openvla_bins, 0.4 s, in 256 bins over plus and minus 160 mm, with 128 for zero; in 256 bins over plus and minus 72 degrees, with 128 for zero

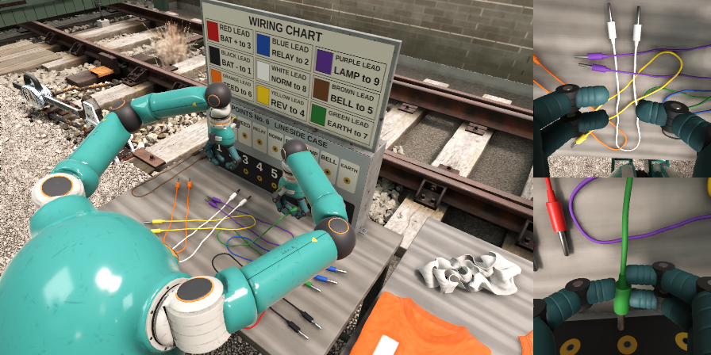R 75 116 1155, -1 79 61, -76 -40 52, 5, tips 0 -12 128, 12 9 129, -12 11 130. L -132 -37 1139, -1 79 62, 79 39 -48, 21, tips 0 20 129, 12 -19 131, -12 -19 131. Base. Camera 1705, 1 -79 -62

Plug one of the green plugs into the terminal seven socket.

130 127 133 128 125 126 0 128 128 128 128 128 128 128 128 128 128 128 128 128 128 128 43 128 128 128 128 128 128 128 128 128 128 128 128
